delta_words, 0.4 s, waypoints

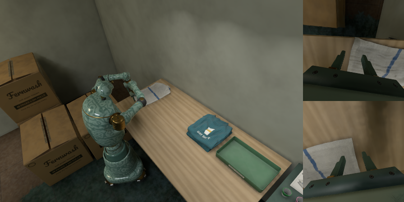R -354 1321 1507, 4 100 2, -90 4 -44, 50. L -440 1322 1689, 4 100 2, 90 -4 44, 50. Base. Camera 1428, -10 67 74, 99 14 0

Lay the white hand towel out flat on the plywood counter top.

R right 17 down 76 away 4 ccw 1 L right 12 down 76 away 4 tipaway 0 B500500500
